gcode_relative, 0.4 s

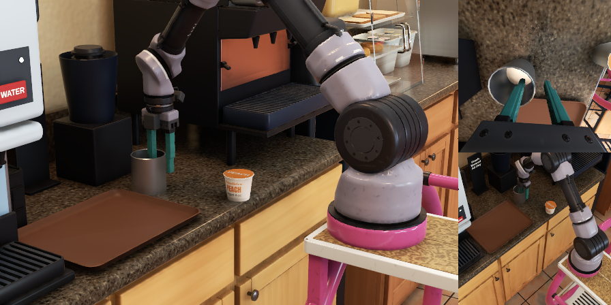R 117 -685 68, 0 0 -100, 0 100 0, 40. Camera 1451 406 642, -79 -53 -30, -56 83 0

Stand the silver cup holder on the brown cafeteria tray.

G91 G1 X-0.8 Y0.9 Z0.7
